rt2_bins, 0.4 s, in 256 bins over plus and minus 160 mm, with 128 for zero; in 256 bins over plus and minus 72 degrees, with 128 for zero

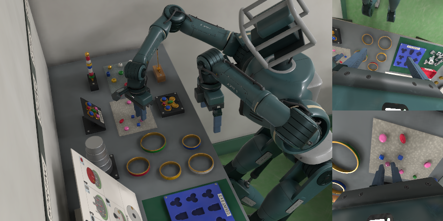R 498 -149 32, 0 0 -100, 44 -90 0, 19. L 324 138 230, 0 0 -100, 0 100 0, 110. Base. Camera 675 1144 1227, -15 -72 -67, -96 26 -6

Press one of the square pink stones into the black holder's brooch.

0 128 127 127 128 128 135 201 128 128 128 128 128 128 0 128 128 128
